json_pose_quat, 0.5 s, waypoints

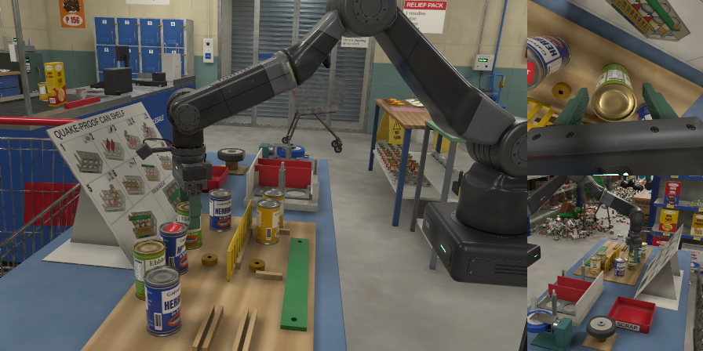R 715 115 76, 0 0 -100, 49 -87 0, 75. Base. Camera 487 913 419, 9 -95 -29, -99 -11 4
{"arm": {"position": [0.715, 0.115, 0.076], "rotation": [0.002, 0.968, 0.251, -0.002], "gripper": 0.075}, "base": [0.000, 0.000, 0.000]}

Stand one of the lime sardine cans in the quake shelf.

{"arm": {"position": [0.716, 0.115, 0.072], "rotation": [0.000, 0.968, 0.251, 0.002], "gripper": 0.042}}
